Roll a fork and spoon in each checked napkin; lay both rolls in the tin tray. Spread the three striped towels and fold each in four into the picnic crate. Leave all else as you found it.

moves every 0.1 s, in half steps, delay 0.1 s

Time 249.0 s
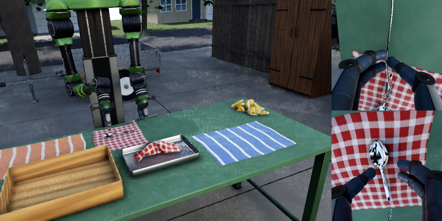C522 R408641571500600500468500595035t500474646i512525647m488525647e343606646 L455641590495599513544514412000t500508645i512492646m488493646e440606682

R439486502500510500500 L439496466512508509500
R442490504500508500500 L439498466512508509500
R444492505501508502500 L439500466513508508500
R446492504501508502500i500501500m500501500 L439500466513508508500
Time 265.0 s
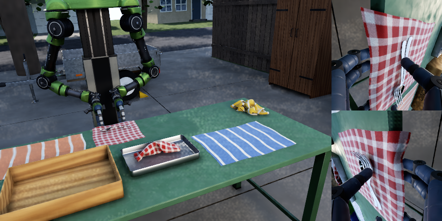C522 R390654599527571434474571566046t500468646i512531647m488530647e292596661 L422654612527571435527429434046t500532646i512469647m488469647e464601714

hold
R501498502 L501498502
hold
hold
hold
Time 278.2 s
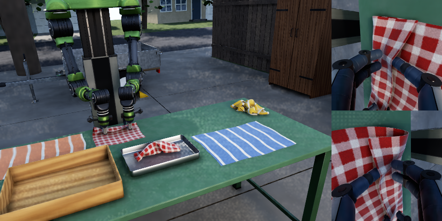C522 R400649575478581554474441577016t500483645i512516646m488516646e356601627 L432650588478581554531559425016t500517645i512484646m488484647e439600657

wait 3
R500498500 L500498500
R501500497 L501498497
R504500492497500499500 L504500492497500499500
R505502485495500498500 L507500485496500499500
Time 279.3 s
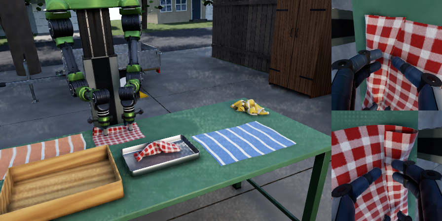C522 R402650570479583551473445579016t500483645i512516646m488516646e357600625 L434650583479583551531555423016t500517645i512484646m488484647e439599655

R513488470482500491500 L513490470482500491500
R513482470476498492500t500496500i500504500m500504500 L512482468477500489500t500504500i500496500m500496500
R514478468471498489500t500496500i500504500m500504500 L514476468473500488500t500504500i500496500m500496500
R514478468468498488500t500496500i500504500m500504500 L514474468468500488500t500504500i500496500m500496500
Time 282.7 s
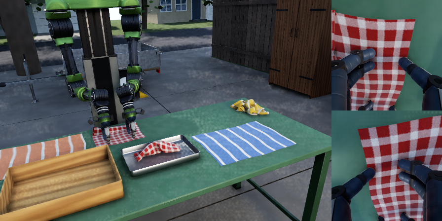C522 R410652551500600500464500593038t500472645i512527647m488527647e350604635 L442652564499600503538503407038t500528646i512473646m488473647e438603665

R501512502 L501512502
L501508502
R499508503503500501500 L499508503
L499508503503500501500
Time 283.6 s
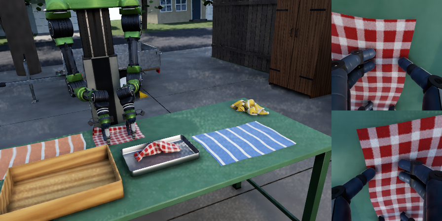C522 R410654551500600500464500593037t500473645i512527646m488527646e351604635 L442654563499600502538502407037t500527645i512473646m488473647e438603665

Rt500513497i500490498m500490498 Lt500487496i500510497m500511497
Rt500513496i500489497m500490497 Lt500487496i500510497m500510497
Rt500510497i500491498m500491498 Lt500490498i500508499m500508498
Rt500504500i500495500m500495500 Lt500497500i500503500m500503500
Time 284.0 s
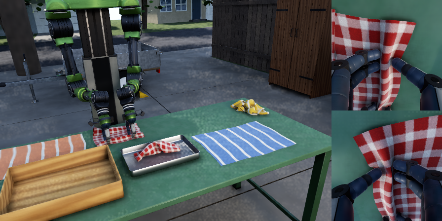C522 R410654551499600501464499593016t500485642i512517644m488518644e351604635 L442654564499600503538503407015t500515641i512483644m488483644e438603665

Li500502501m500502501
Lt500502502
Rt500500501m500499501 Li500500501
Rt500498501i500500501m500500501 Lm500500501
Rt500502500i500498500m500497500 Lt500498500i500503500m500503500
Rt500503500i500496500m500496500 Lt500497499i500504499m500504499
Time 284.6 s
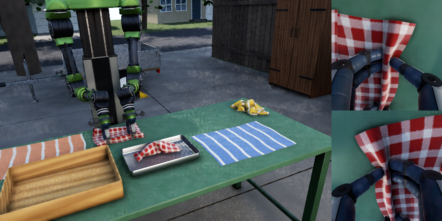C522 R410654551499600501464499593010t500487643i512514645m488514645e351604635 L442654564499600503538503407010t500513643i512485645m488486645e438603665

Rt500507498i500494499m500494499 L500502500503500501500t500493498i500506498m500506498
Rt500507498i500494499m500494499 Lt500493498i500506498m500506498
R501502502503500501500t500506498i500495499m500495499 Li500505499m500505499
Rt500504499i500496499m500495499 Lt500496499i500504499m500504499
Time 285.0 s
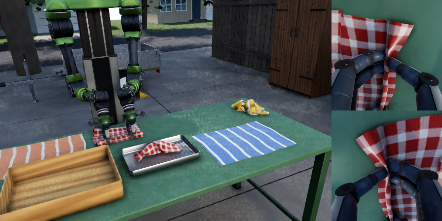C522 R410654551499600501464499593000t500494641i512508643m488508643e351604635 L442655564498600504538505407000t500506641i512492643m488492643e438603664

Rt500504499i500496499 Li500503500m500504500
Rm500496499 Lt500497500i500503500
R498502501t500504499i500496499 L501500502502500499500t500496499i500504499m500504499
R498502501502500499500t500505498m500496499 L501500502503500501500i500504499m500505499
R498502501503500501500 Lt500495498i500505499
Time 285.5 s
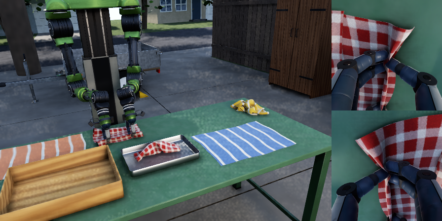C522 R410654551499600502464498593000t500495641i512507644m488507644e351604634 L442654564498600504538505407000t500506641i512493644m488493644e438602664

Ri500495499m500495499 L501500502503500501500
Lm500505498
Lt500494498m500506498
Rt500506498 Li500505498
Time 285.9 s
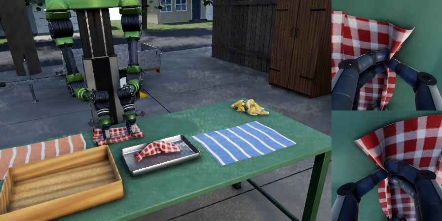C522 R410654551499600503464496593000t500495642i512506644m488507644e351604634 L442654564497600506538506408000t500506642i512494644m488494644e438602663

hold
Ri500495498m500495498 Lt500493497
L501502502
Rm500494498
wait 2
R498498501i500494498 L501498502
R499494503 L501492502497500499500
R499490503497500499500 L499488504495500498500
R499486503t500507497 L499484504493500498500
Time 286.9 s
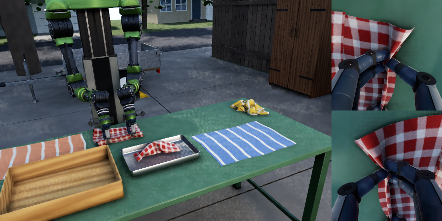C522 R410654551499600503464496593000t500494642i512506645m488506645e351604634 L442654564498600506538506408000t500506642i512494644m488494645e438602663

R497484503495500498500 L498484505493500498500
R497482503 L499484503495500498500
R497484503496500499500 L499486504495500498500
R499486503 L499486503495500498500
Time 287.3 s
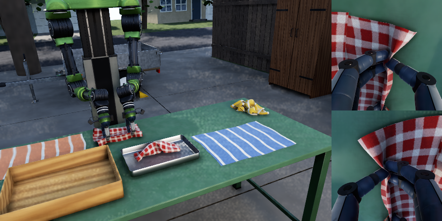C522 R410651551500600501464499593000t500495642i512506645m488507645e351604635 L442651564499600502538502407000t500506642i512494644m488493645e438603665

R499490503 Lm500507497
hold
L501496502
hold
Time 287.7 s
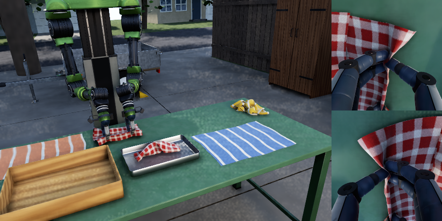C522 R410650551500600500464500593000t500495642i512506645m488507645e350604635 L441650564500600500538500407000t500506642i512494644m488494645e438603666

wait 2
R499492503495500498500 L499492504495500498500
R496484508490500495500 L497484510492500496500
R493470517482498491500 L492472520482500491500
R488458527475498490500 L488460527475500490500
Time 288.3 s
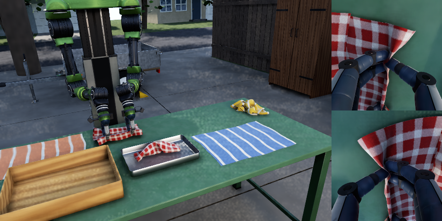C522 R410649551501600498464502593000t500495642i512506645m488507645e349604636 L442649564501600498538498407000t500506642i512494644m488494645e438604668

R487454534470498487500 L487454536470500487500
R484454538468498488500 L484452539468500486500
R482456540466498487500 L483456542466500487500
R482460545466500487500 L482460545466500487500
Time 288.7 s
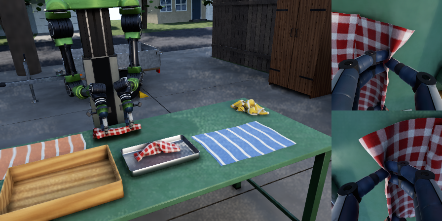C522 R408642556507598483463518591000t500495642i512506645m488507645e342606646 L440642569507598483537482409000t500506642i512494644m488494645e438606679

R479464548466500487500 L481464549466500487500
R478470552466500487500 L481470553468500486500
R475480555466500487500 L478480557468500486500
R474490560468500486500 L476490559468500486500
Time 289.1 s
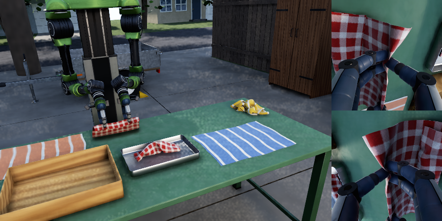C522 R405636563514592464465539585000t500495642i512506645m488507645e331607658 L437636576515592464535461415000t500505642i512494644m488494645e439607694

R474498564468500486500 L474498564466500487500
R472502565468500486500 L473502567466500487500
R473506567468500488500 L473506567468500488500
R474510564470498487500 L474510564470500487500
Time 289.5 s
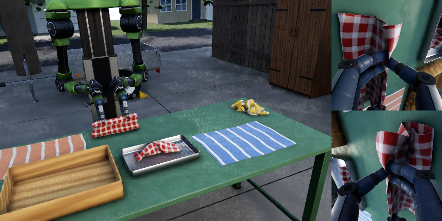C522 R401635572521583448469556577000t500495642i512506645m488507645e317604669 L433635585522582448531443424000t500505642i512494644m488494645e445605709

R475520562473498488500 L477520561473500488500
R476532557475500490500 L478530557475500490500
R478540552478500491500 L480540552480502492500
R482544546483500493500 L482544546485500493500
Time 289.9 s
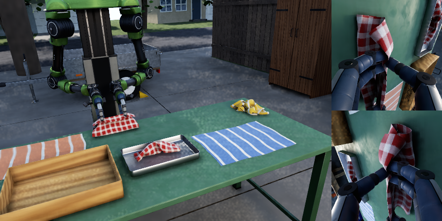C522 R397637582526572435473570566000t500495642i512506645m488507645e303599672 L429637595527571435527430434000t500505642i512494644m488494645e454603716

R484548539488498496500 L484552539488500496500
R486550532492500496500 L487554534
R489544523 L490548525496500499500
R493532515497500499500 L495536517
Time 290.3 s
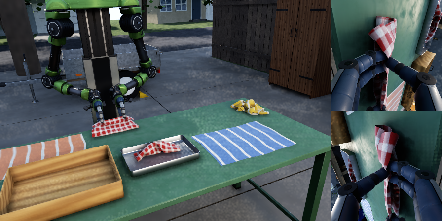C522 R394645589529565430475576560000t500495642i512506645m488507645e297597668 L426645602529565429525424440000t500505642i512494644m488494645e459602716

R496518508 Li500506498
L499510504
hold
hold
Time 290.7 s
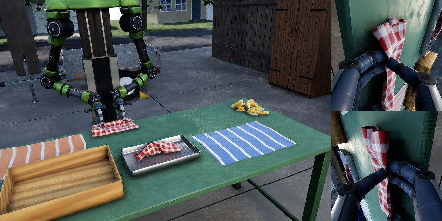C522 R393649591529564429476577559000t500495642i512506645m488507645e296597666 L425649604529564429524423441000t500505642i512494645m488494645e460602716

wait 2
R500504500 L500502500
R500508500 L500506500
R500510500 L502508499
R500510500 L502508499
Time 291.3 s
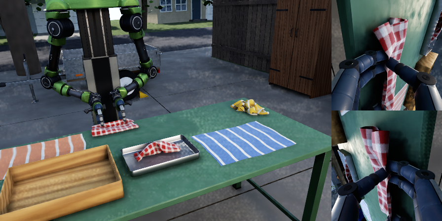C522 R393649591529564429476577559000t500495642i512506645m488507645e296597666 L425650604529564429524423441000t500505642i512494645m488494645e460602715

R501508497 L501506497
R501506496 L501502497
R502500493t500503499i500497499m500497499 L502498495t500497499i500503499m500504499
R504496492t500495502i500504501m500503501 L504494492t500505502i500496501m500497501
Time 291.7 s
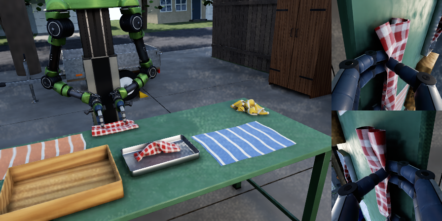C522 R394651591529564429476577559000t500495642i512506645m488507645e297598666 L425651604529564429525423441000t500505642i512494645m488494645e459602715

R504492492t500488503i500509502m500509502 L506494492t500511503i500490502m500491502
R504492492t500489503m500508502 L504492492t500510503i500491502
Rt500491502i500508501m500508501 L502494495t500509502i500492501m500492501
R501496497
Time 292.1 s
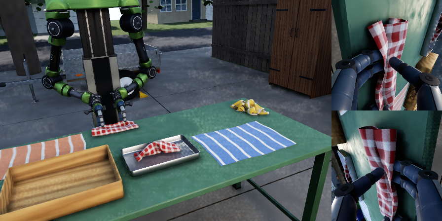C522 R394650589529564429476577559010t500486645i512513646m488513646e298598667 L426650602529564429525423441009t500514645i512487646m488487646e458602715

Rt500498500i500502500 Lt500502500
hold
R501500502
R499500504 L499500504
R498500511 L495500510
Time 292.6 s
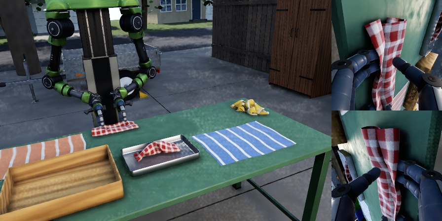C522 R394650589529564429476577559018t500482645i512517647m488517647e298598667 L426650602529564429525423441017t500518645i512483647m488483647e458602716

R493500517 L493498517
R490498525 L490498525
R487498530 L489500529
R486498532 L488500532
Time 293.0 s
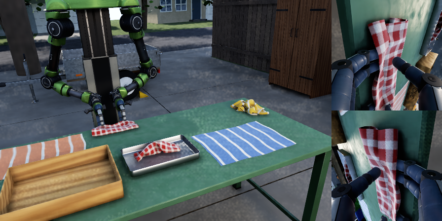C522 R393650592529564429476577559018t500482645i512517647m488517647e296597666 L425650605529564429525423441017t500518645i512483647m488483647e460602715

R488500532i500501500 L488500532t500501500
R488500527 L488498527
R491498522503500501500t500497500i500503500m500503500 L491498522503500501500t500503500i500497500m500497500
R491492518508500504500 L491492518507500502500
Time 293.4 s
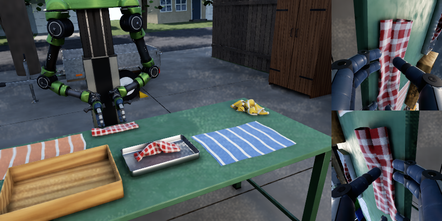C522 R391650597529564429476577559019t500482645i512518647m488517647e292596662 L423650610529564429524423441018t500519645i512483647m488483647e463601715

R495486515513500506500t500496500i500504500m500504500 L495486515512500504500t500504500i500496500m500496500
R496478512517500507500t500496500i500504500m500504500 L494478513517500507500t500504500i500495500m500495500
R497474510520500508500t500496500i500504500m500504500 L495474510520500510500
R498472507522500509500t500495500i500505500m500505500 L498472507523500511500t500505500i500495500m500495500
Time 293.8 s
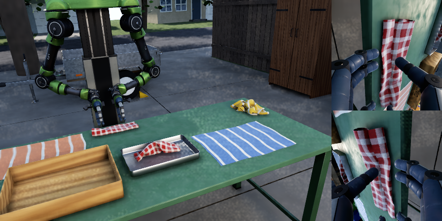C522 R390648599527570434473571565028t500477646i512522647m488522647e290595661 L422647612527570434526428435028t500523645i512478647m488478647e465600715

R499472503525500510500 L501472502525500510500
R502472495525500510500t500495500i500505500m500505500 L502472495525500510500t500506500i500495500m500495500
R504472488527500512500 L504472488527500510500t500503500
R510472481527500512500t500495500i500506500m500506500 L508472480527500512500t500505500i500494500m500494500
